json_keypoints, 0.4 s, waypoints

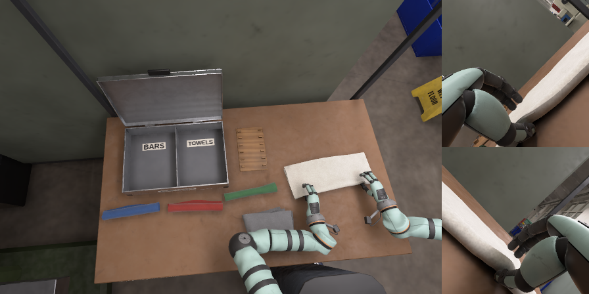R 514 -199 877, 61 6 -79, 78 8 61, 30, tips 13 18 105, 18 61 105, 3 60 105. L 490 39 875, 62 2 -78, -78 -2 -62, 30, tips 12 -18 104, 18 -61 104, 3 -61 105. Base. Camera 339 402 1891, 34 -4 -94, -9 -100 0
{"right": {"points": [440.8, -206.5, 971.8, 494.8, -201.1, 861.9, 533.7, -197.2, 892.4], "thumb": [12.6, 18.2, 104.6], "index": [17.8, 61.1, 104.9], "middle": [3.3, 59.6, 105.0]}, "left": {"points": [414.7, 37.3, 968.5, 470.1, 38.7, 859.1, 509.2, 39.7, 890.4], "thumb": [12.4, -18.3, 104.1], "index": [17.7, -61.2, 104.3], "middle": [3.5, -60.6, 104.9]}, "base": [0.0, 0.0, 0.000]}

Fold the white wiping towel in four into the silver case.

{"right": {"points": [439.8, -206.7, 972.4, 494.3, -201.2, 863.0, 532.2, -197.4, 892.6], "thumb": [12.3, 18.1, 104.2], "index": [17.9, 60.5, 105.0], "middle": [3.3, 59.2, 105.3]}, "left": {"points": [413.8, 37.5, 969.2, 469.9, 39.0, 860.5, 507.6, 39.9, 890.6], "thumb": [12.4, -18.2, 104.2], "index": [17.8, -59.7, 104.9], "middle": [3.2, -60.4, 105.2]}, "base": [-0.1, 0.0, 0.000]}
